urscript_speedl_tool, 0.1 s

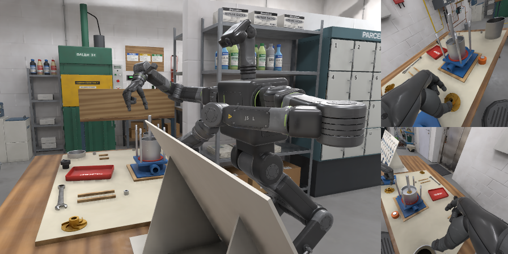R -239 111 1218, 27 94 -22, -63 0 -77, 57, tips 15 -2 124, 15 95 125, 6 44 74, -10 40 66, -22 39 59. L -16 267 844, 4 95 30, 98 2 -18, 16, tips 15 -25 124, 15 -68 125, 7 -44 74, -10 -40 66, -21 -39 59. Base. Camera 343, 0 16 99, 100 -1 0

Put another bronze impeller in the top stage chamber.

speedl(in_tool([0.000, 0.000, 0.000, 0.00, 0.00, 0.00]), a=5) # right
rq_move(105) # right
set_thumb([0.000, 0.000, 0.000]) # right
set_index([0.000, 0.000, 0.000]) # right
set_middle([0.000, 0.000, 0.000]) # right
set_ring([0.000, 0.000, 0.000]) # right
set_little([0.000, 0.000, 0.000]) # right
speedl(in_tool([-0.009, -0.002, 0.022, 0.00, 0.00, 0.00]), a=5) # left
rq_move(212) # left
set_thumb([0.000, 0.000, 0.000]) # left
set_index([0.000, 0.000, 0.000]) # left
set_middle([0.000, 0.000, 0.000]) # left
set_ring([0.000, 0.000, 0.000]) # left
set_little([0.000, 0.000, 0.000]) # left
set_base([0.000, 0.000, 0.00])
